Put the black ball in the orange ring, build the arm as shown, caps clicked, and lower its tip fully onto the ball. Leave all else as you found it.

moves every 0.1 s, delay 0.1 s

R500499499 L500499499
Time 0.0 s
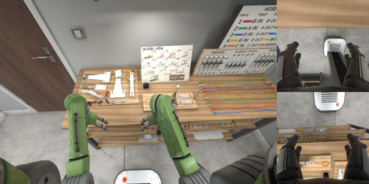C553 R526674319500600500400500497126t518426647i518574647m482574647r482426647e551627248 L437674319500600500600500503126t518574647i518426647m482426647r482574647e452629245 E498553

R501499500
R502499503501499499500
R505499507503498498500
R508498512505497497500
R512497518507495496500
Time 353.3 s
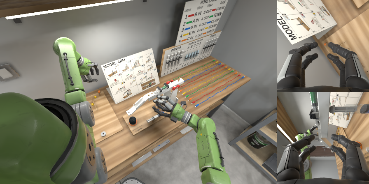C549 R527637352417501555501600501042t518471647i518529646m482529647r482471647e560611246 L432629392513595529492530405027t519521646i518479647m482479647r482521647e449597306 E529549

L471551485482475517500
L477555488483475518500
L484557491485476519500
R500499499 L490554493488478519500
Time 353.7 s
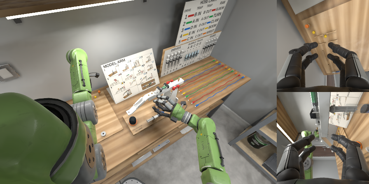C549 R527636352417501555501600501042t518471647i518529646m482529647r482471647e560611247 L418651385485599501524505403027t519521646i518479647m482479647r482521647e450602312 E529549

L495546494491482518500
L499529496495490512500
L500512497498496506500
hold
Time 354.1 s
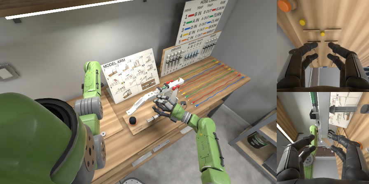C549 R527636351417501555501600501042t518471647i518529646m482529647r482471647e560611246 L414671382465591479548499412027t519521646i518478647m482479647r482521647e453606319 E529549

L500500498
hold
hold
L501499499
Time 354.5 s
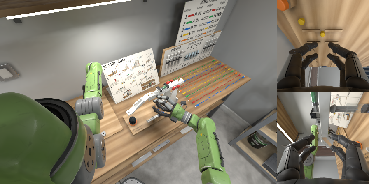C549 R527636352417500555501600501042t518471647i518529646m482529647r482471647e560611246 L414672382463591479549499413027t519521646i518479647m482479647r482521647e453606320 E529549

hold
L501501498
L500510498
L500521499
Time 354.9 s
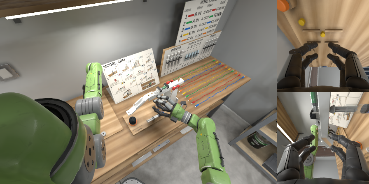C549 R527636352417500555501600501042t518471647i518529646m482529647r482471647e560611246 L414672382463591479549500413027t519521646i518478647m482479647r482521647e453607320 E529549

L500524500
L500522499
L500513499
L501504498
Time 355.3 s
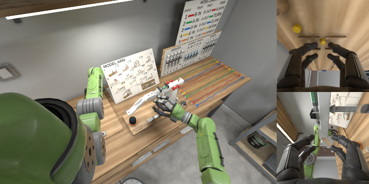C549 R527636352417501555501600501042t518471647i518529646m482529647r482471647e560611246 L414682382463591478549499413027t519521646i518478647m482479647r482521647e453610322 E529549

L501499498501500500500
hold
hold
hold
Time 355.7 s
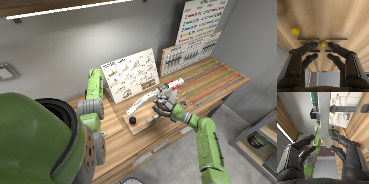C549 R527636352417500555501600501042t518471647i518529646m482529647r482471647e560611246 L414683383463591479549500413027t519521646i518478646m482479647r482521647e453610322 E529549

hold
L500500500t499501500
hold
Li500499501
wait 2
Lt500495500i500504500m500505500r500494500
Lt500489500i500510500m500511500r500489500
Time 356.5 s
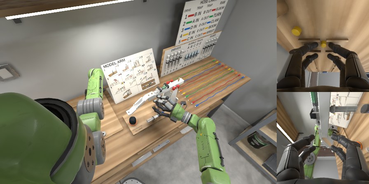C549 R527636352417500555501600501042t518471647i518529646m482529647r482471647e560611246 L414683383463591479549500413027t518522647i518479646m482479647r482521647e453610322 E529549

Lt500497500i500505499m500504499r500495499
Lt500496498i500509497m500508497r500492497
Lt501496498i500508497m500507497r500493497
Li500507499m500505499r500495499
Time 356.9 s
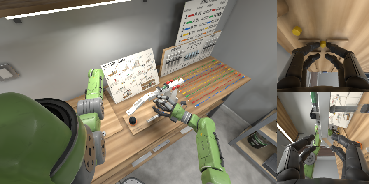C549 R527636352417500555501600501042t518471647i518529646m482529647r482471647e560611246 L414683383463591479549500413014t518516646i518486646m482486646r482513646e453610322 E529549

Lt500496500i500504500
hold
hold
Li500505498
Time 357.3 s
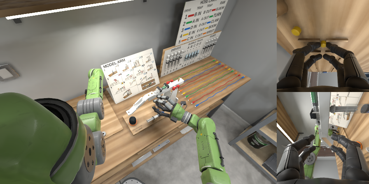C549 R527636352417500555501600501042t518471647i518529646m482529647r482471647e560611246 L414683383463591479549500413012t518515647i518487646m482491644r482508645e453610322 E529549

hold
R501501497505502496500t500506500i500495500m500494500r500506500e499505495 L500491498t500496498i500506498m500501500r500499499
R503504495515504489500t500511500i500490500m500489500r500511500e496512487 L500475498500501500500
R503506493522506484500t500504499i500494499m500493499r500507499e495514483 L503467499501508496500i500505498m500500501r500501500
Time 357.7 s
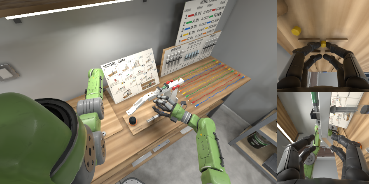C549 R527637351417501556503600504040t518472647i518528646m482528647r482471647e560612245 L414682383464591479549500413012t518515647i518487646m482491644r482508645e453610321 E529549

R503507492523507482500t500516495i500477493m500477492r500523492e495512483 L507471498502519490500t500497499r500501501
R501508492523506481500t500503500i500498500m500497500r500503500 L510478496503526487500m500499500
R500510494523506481500i500500502r500500502 L513483496503529487500m500500499
R499511496523506482500t500507498i500490497m500490497r500510497 L515484497503530488500t500496498i500506498m500501499r500499499
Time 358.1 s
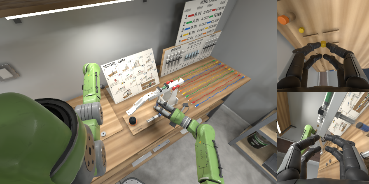C549 R528640349423502564531589534009t518487644i518512643m482511643r482489643e557617238 L417670383471595490526498404012t518515646i518487646m482491645r482509645e453609314 E529549

R498511499523506481500t500498501i500502502m500503502r500497502 L518482498504531489500t500495498i500507498m500502499r500498499
R497510501523506481500r500496501 L521480498505531490500
R497510502523505481500i500508503m500509503 L524478497506531491500
R498509504523505481500 L528476496506531492500m500501500
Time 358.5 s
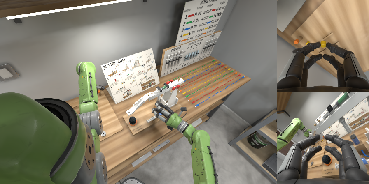C549 R527645349429500570556560557014t518484646i518514646m482514646r482486646e556623233 L425663383486599507480504402012t518515646i518487646m482492644r482507644e454611304 E529549

R499508507523506481500 L531474495506532493500
R500506509522506481500e499507502 L535473495507532494500e505501488
R501505510520506482500e500501504 L538473496507532494500e505502490
R501504508515504486500 L540472496507532495500
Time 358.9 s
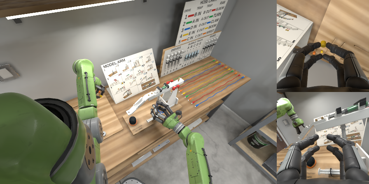C549 R527648353434494575573520565019t518482647i518518647m482518647r482482646e555627234 L438652382502598520439517423012t518515646i518487646m482492644r482507644e457611297 E529549

R501502504509502492500 L542471495508532495500
R501500501504501497500 L544471495509532495500
R501500499501501499500 L545472494509531496500
L545473494510531496500
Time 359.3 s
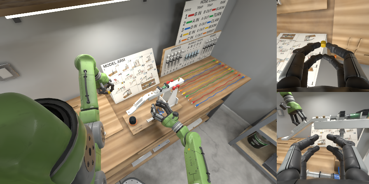C549 R527649356436492577577500564020t518482647i518518647m482518647r482482646e555628236 L457639380519594527412529462012t518515646i518487646m482492644r482507644e459609293 E529549

L546474494510531495500
L546476494511531495500
L544479493512531496500
L543481493512531495500
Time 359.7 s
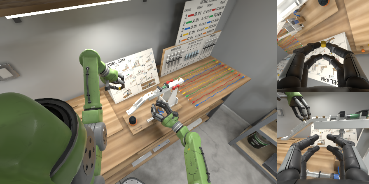C549 R527649356437492577577499563020t518482647i518518647m482518647r482482646e555628236 L477628378537588528407536510012t518515646i518487646m482492644r482507644e462608292 E529549

L542483492513531495500
L539486492514530494500
L536489491514529494500
L533491490515529493500
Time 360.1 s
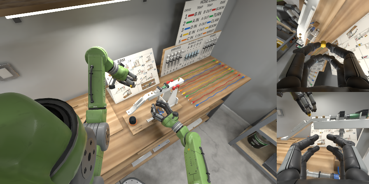C549 R527649356437492577577499563020t518482647i518518647m482518647r482482646e555628236 L495621375555580524425534557012t518515646i518487646m482492644r482507644e464608293 E529549

L530495490515528493500
L528498489516527492500
L525499488517527491500
L521501487517526491500
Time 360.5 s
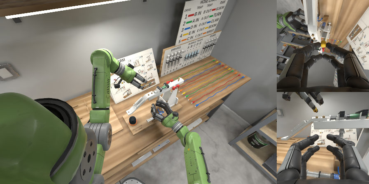C549 R527649356437492577577499563020t518482647i518518647m482518647r482482646e555628236 L509619371570570514460522589012t518515646i518487646m482492644r482507644e465612294 E529549

L518502486517524491500
L513502488514517493500
L507501493508509496500
L503500496503504498500t500496499m500499500
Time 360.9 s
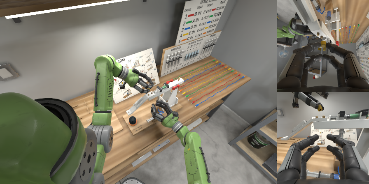C549 R527649356437492577577499563020t518482647i518518647m482518647r482482646e555628236 L517619366581558504494502600012t518515646i518487646m482492644r482507644e465616294 E529549

Lt500497499i500506498r500501500
hold
hold
R494498506
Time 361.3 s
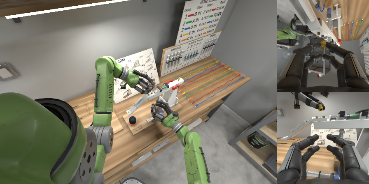C549 R527649356437492577577499563020t518482647i518518647m482518647r482482646e555628236 L518619365582557503497499600012t518515646i518487646m482492644r482508644e465617294 E529549

R488496513501501500500
R486495515
R488495513500501499500
R492495508
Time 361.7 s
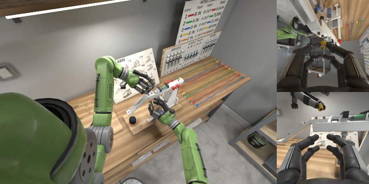C549 R523648361437491577578499563020t518482647i518518647m482518647r482482646e554628240 L518619365582557503497499600012t518515646i518487646m482492644r482508644e465617294 E529549

R496496503499501500500
R498496500 L501499498
R500496500
hold
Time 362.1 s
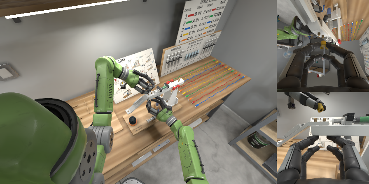C549 R521647363438492578578499562020t518482647i518518647m482518647r482482646e554627241 L518619365582557503497499600012t518515646i518487646m482492644r482508644e465617294 E529549

hold
R500499499
hold
hold
hold
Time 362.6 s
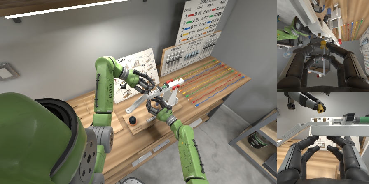C549 R521646364438492578578499562019t518482647i518518647m482518647r482482646e554627241 L518619365582557503497499600012t518515646i518487646m482492644r482508644e465617294 E529549

L501501498500501499500
L501503499500501496500
L501504499500501494500
L502505499499500494500
L502505499499500495500
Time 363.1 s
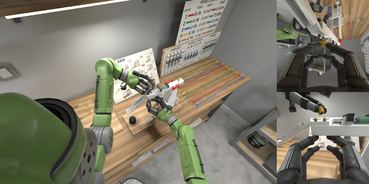C549 R521646364438492578578499562019t518482647i518518647m482518647r482482646e554627241 L518621365585553501498500600012t518515646i518487646m482492644r482508644e465618294 E529549

L502505499500501496500
L501504498
L502503498
Ri500501500 L503502498
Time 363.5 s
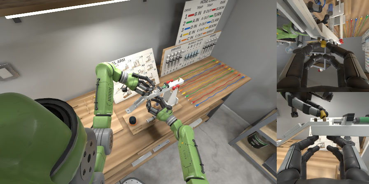C549 R521646364438492578578499562019t518482647i518518647m482518647r482482646e554627241 L519623365588548500499500600012t518515646i518487646m482492644r482508644e465620293 E529549

L504500498500500502500
L505499499500500504500
L505498499500500507500
L505499498500500512500
